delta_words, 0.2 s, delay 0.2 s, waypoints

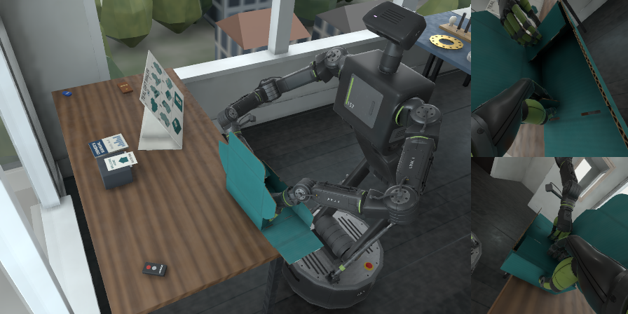R 82 1060 1114, 10 97 -23, 47 -25 -85, 49, tips 15 17 124, 21 80 125, 4 82 125, -13 82 121, -27 84 109. L 159 1112 920, -14 97 -19, 77 -1 -64, 0, tips 16 -41 124, 21 -55 126, 4 -52 125, -12 -51 121, -25 -49 109. Base. Camera 1134, 2 66 75, 100 -3 0

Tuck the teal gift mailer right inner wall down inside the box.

R right 2 down 6 near 2 tipaway 4 tipleft 3 close 7t501508499i500494500m500497500r500493500l500494500 L right 2 down 8 tipright 1t500481492i499512495m501506497r500501500l497499500 B501500500
